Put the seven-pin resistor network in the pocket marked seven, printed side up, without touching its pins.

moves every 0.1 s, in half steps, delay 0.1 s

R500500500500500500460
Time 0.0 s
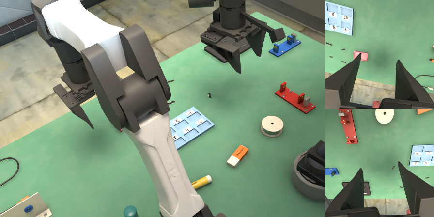C545 R534641423501600498426500432075 L451640388501600500425501434075

R496504501499496501460 L496500496500498500500
R490510501497490506465 L489500491500494500500
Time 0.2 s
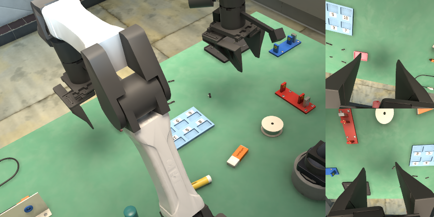C545 R534641423501600498427500432052 L451640388501600500425501434075

R480522506497478511500 L479500482500490500500
R466536511497464520500 L465500470500482500500
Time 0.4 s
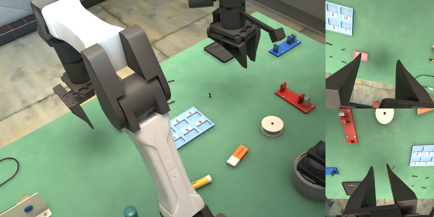C545 R533641423501600498427499431029 L451640388501600500425501434075

R450552518500450528500 L451500459500476500500
R436562527501436535500 L445500453500472500500
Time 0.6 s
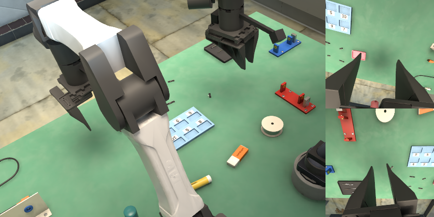C545 R532642424499600498430498428029 L449640387501600500426501432075

R424568534506428542500 L449500455500474500500
R415574536508422545500 L461500463500480500500
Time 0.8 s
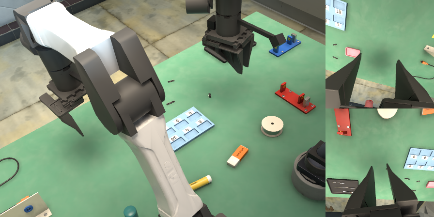C545 R529647425493600498442494419029 L444640383501600500432501426075

R411578538513418547500 L473500476500486500500
R409580536515418547500 L486500486
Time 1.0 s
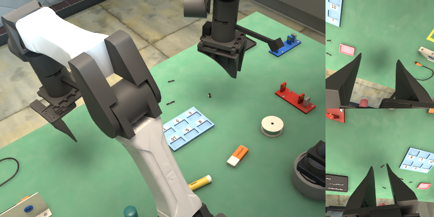C545 R525652427485599498456491411029 L441640380501600500436501423075

R414578535518422544500
R421574534518428541500
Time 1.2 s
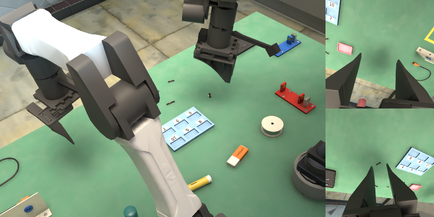C545 R521657429477597497473491404029 L440640379501600500437501422075

R429568531517440534500
R441566525514454528500
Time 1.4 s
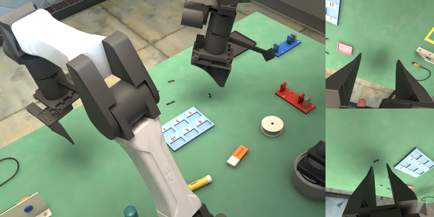C545 R517661431469595497488493401029 L440640379501600500437501422075

R453560521
R466554514
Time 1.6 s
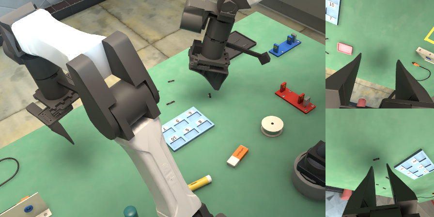C545 R513665432464593497499496400029 L440640379501600500437501422075

R477546511503488508500
R484536507
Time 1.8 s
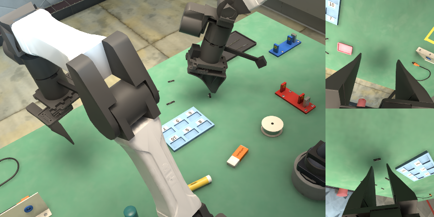C545 R512667433462592497502498400029 L440640379501600500437501422075

R490530504
R494524503
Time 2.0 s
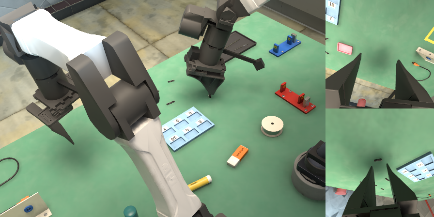C545 R510669434460591497504499400029 L440640379501600500438501422075

hold
hold
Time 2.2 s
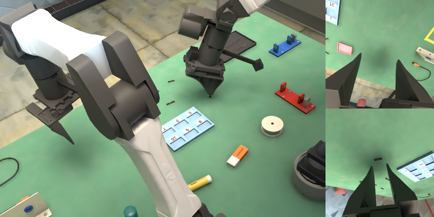C545 R509669434459591497505499400029 L440640379501600500438501422075

R503522503
R499526504499498499500
R494532508499500501500
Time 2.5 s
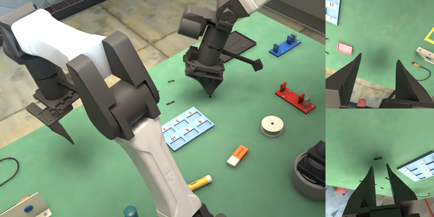C545 R509669434458591497505499400029 L440640379501600500438501422075

R494538508
R497544506
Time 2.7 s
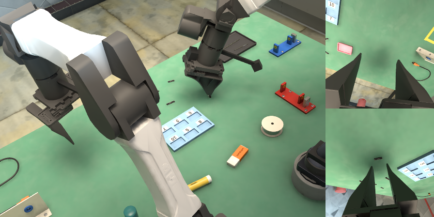C545 R508670434458590497505499400029 L440640379501600500438501422075

R501544504
R504542501499498496500
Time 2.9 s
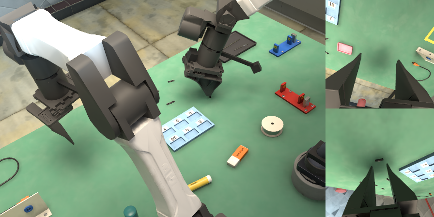C545 R508671435457590498504499400029 L440640379501600500438501422075

R504538501
R504532501
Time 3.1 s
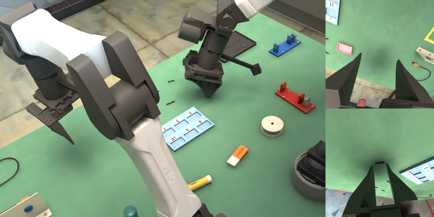C545 R508673435458590498504499400029 L440640379501600500438501422075

R504528501499498496500
hold
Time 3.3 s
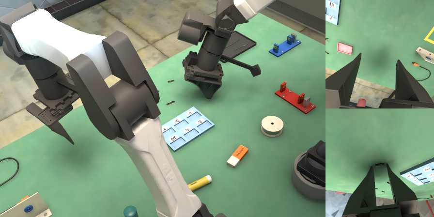C545 R508674435458591498504499400029 L440640379501600500438501422075

hold
R506524500499498496487
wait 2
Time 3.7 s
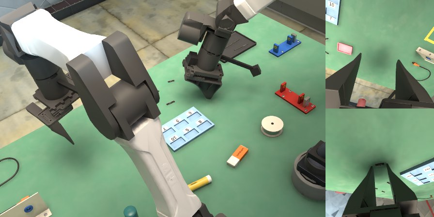C545 R508674435458591498504499400029 L440640379501600500438501422075

hold
R500506503499500499500
R490474504499500501500
R476454493499510501500
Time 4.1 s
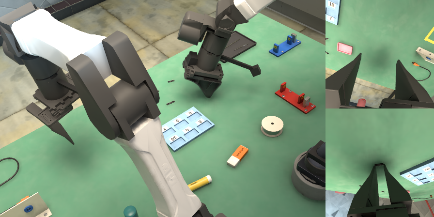C545 R508674435458591497504499400017 L440640379501600500438501422075

R458446469497530494500
R437440447496552490500
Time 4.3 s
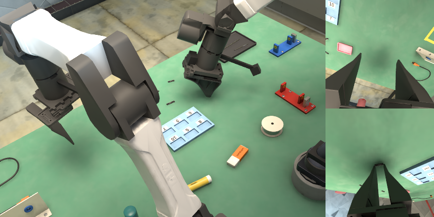C545 R508673435458591497504499400017 L440640379501600500438501422075

R425448428493572484500
R431470411492586480500
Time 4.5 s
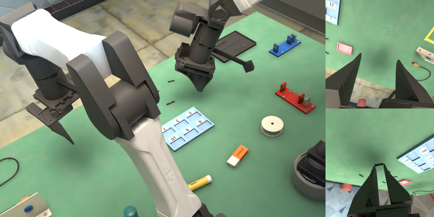C545 R500665432455589501495498400017 L440640379501600500438501422075

R444488406490596476500
R454500408492604480500
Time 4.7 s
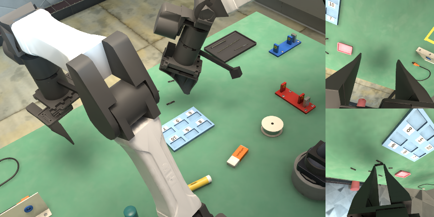C545 R492661424456590504480495402017 L440640379501600500438501422075

R456508411496606484500
R464516415499604490500
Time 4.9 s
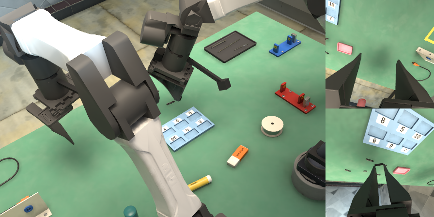C545 R487659417460591510461493408017 L440640379501600500438501422075

R469526424501596496500
R479536436503584497500
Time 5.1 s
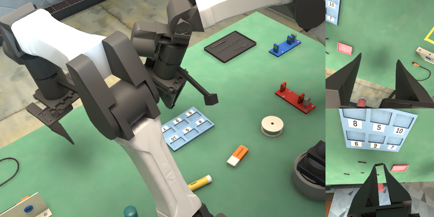C545 R482659410462591516443491418017 L440640379501600500438501422075

R490544453506570497500
R496554470507554496500
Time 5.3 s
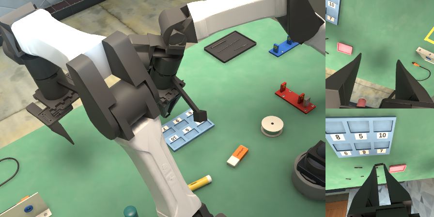C545 R480660405464591520433490427017 L440640379501600500438501422075

R501562484507538493500
R504562496
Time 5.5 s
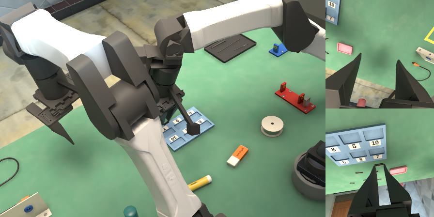C545 R479663401468591526422490438017 L440640379501600500438501422075

R504552501
R503536503
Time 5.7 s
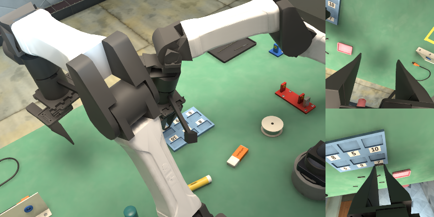C545 R479667400471591528419492442017 L440640379501600500438501422075

R504528501
hold
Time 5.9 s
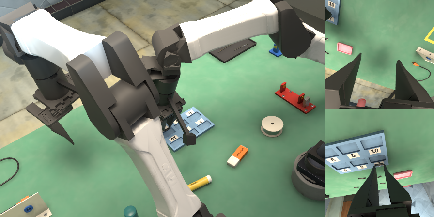C545 R479667400471591528418492443017 L440640379501600500438501422075

R504526501504502496500
R503524500
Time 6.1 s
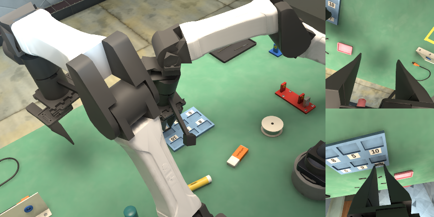C545 R479668400472591529418492444017 L440640379501600500438501422075

hold
R500526500
R500532500
R500538500
R500546500503502494500
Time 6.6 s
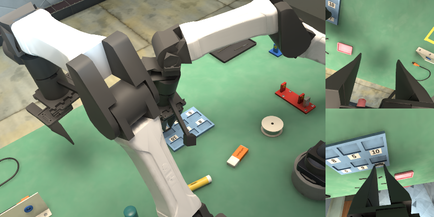C545 R479668400472591529418492444017 L440640379501600500438501422075

R503550500
R504550501504502493500
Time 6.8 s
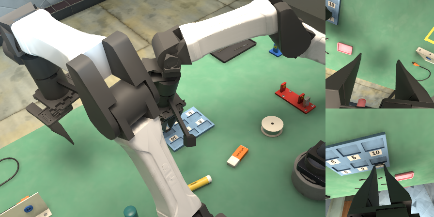C545 R479669400472592529418493444017 L440640379501600500438501422075

R504550501
R504548501504502493500
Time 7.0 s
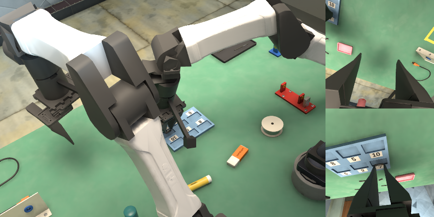C545 R479670400472592529418493444017 L440640379501600500438501422075

R504544501
hold
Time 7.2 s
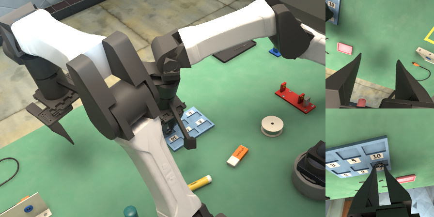C545 R480671400473592529418494444017 L440640379501600500438501422075

hold
hold
